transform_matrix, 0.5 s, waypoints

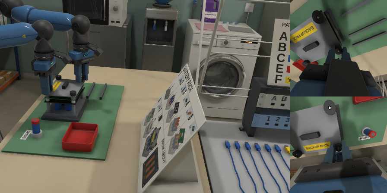R 474 -64 930, 0 0 -100, 1 -100 0, 23. L 571 74 930, 0 0 -100, 60 80 0, 24. Base. Camera 863 -1061 1414, -2 90 -43, 100 5 7
right matrix: 1.000 0.007 -0.001 0.474 0.007 -1.000 -0.003 -0.064 -0.001 0.003 -1.000 0.930; gripper: 0.023
left matrix: -0.804 0.595 -0.001 0.571 0.595 0.804 -0.002 0.074 0.000 -0.002 -1.000 0.930; gripper: 0.024
base: 0.000 0.000 0.000

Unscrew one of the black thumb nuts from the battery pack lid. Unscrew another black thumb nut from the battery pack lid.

right matrix: 0.995 0.103 -0.001 0.473 0.103 -0.995 -0.003 -0.064 -0.001 0.003 -1.000 0.930; gripper: 0.038
left matrix: -0.857 0.515 -0.001 0.570 0.515 0.857 -0.002 0.074 0.000 -0.002 -1.000 0.930; gripper: 0.039
